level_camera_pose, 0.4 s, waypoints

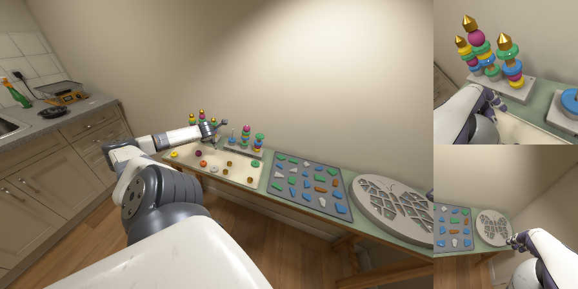R 365 186 138, 0 100 0, 89 0 46, 96, tips 15 -12 123, 21 106 124, 4 106 125, -13 107 122, -28 104 102. L -23 541 655, 29 95 14, 44 0 -90, 37, tips 15 -11 125, 15 -82 126, 7 -43 74, -10 -40 66, -21 -39 59. Base. Head 63 40. Camera 609, 0 64 77, 100 0 0
R591546285500600500589500546096t500500500i500500500m500500500r500500500l500500500 L494635414529595514544500410037t500500500i500500500m500500500r500500500l500500500 B500500500 E500500

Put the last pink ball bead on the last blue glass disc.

L473636406529595514544500410037
